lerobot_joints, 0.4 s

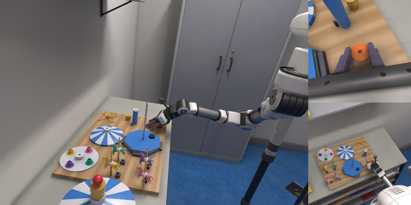R joints 99 48 -96 113 -152 57 28, 750 -254 34, 73 -15 -67, -20 -98 0, 36. Torso joints 680. Base. Camera 681 696 611, 6 -91 -42, -99 -12 12
{"j1.pos": 99.1, "j2.pos": 48.4, "j3.pos": -95.9, "j4.pos": 113.2, "j5.pos": -151.6, "j6.pos": 57.5, "j7.pos": 27.8, "grip.pos": 33, "t1.pos": 679.6, "forward.pos": 0.0, "left.pos": 0.0, "turn_left.pos": 0.0}

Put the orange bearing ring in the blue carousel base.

{"j1.pos": 98.1, "j2.pos": 50.2, "j3.pos": -93.4, "j4.pos": 116.9, "j5.pos": -149.6, "j6.pos": 61.6, "j7.pos": 28.8, "grip.pos": 31, "t1.pos": 679.6, "forward.pos": 0.0, "left.pos": 0.0, "turn_left.pos": 0.0}
